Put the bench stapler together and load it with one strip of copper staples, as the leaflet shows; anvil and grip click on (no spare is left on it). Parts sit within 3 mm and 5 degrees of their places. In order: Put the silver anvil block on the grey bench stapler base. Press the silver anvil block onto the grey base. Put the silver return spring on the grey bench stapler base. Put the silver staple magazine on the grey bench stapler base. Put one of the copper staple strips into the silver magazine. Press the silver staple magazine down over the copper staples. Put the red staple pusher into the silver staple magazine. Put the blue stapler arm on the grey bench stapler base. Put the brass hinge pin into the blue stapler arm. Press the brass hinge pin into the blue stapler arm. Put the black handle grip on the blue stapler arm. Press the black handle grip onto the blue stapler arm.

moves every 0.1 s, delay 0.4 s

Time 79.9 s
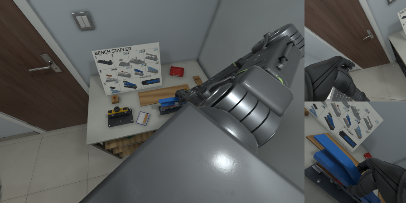C558 R538656349502600501478499598025t512519605i519557605m505557606r492535547l482535543e587552326 L364567252500600500568500426081t513510603i518411604m503410605r489410602l476412586e390538161

R502506500
R502502500
hold
hold
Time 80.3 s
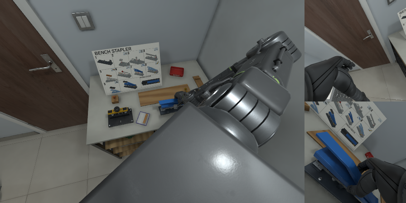C558 R538660349504600502478499597025t512519605i519557605m505557606r492535547l482535543e586556327 L364567252500600500568500426081t513510603i518411604m503410605r489410602l476412586e390538161

R501500499t502525492i499487496m499487494
R500499499t500509498i500496499m500495498
Rt500499500i500501500m500501500
Rt500499500i500501500m500501500
Rt500499500i500502500m500502500
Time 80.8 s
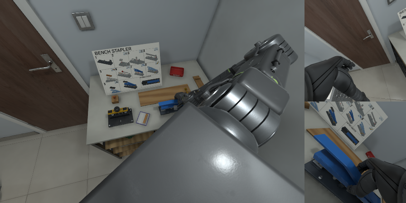C558 R538662350504600502478499597025t512519605i519557605m505557606r492535547l482535543e586558327 L365567252500600500568500426081t513510603i518411604m503410605r489410602l476412586e390538161

Rt500499500i500502500m500502500
Rt500495500i500505500m500505500r500500501l500500501
Rt500493500i500509500m500509500r500499504l500499503
Rt500495500i500507500r500499503
Rr500499505l500499504
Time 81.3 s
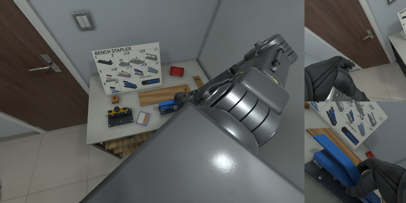C558 R538662349504600502478499597030t512516605i520559605m505559606r492535547l482535543e585558327 L364567252500600500568500426081t513510603i518411604m503410605r489410602l476412586e390538161

Rm500501500
R501496499r500500504l501499503
R501491499t500501500l501499502
R501479499l500500501
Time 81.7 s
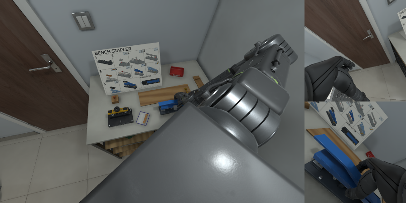C558 R538662349504600503478499597043t512511605i520567605m505567606r492535550l482534545e586558327 L364567252500600500568500426081t513510603i518411604m503410605r489410602l476412586e390538161

R500464499l500500501
R499457503500504500500
R497458508500511500500
R495468511500514500500
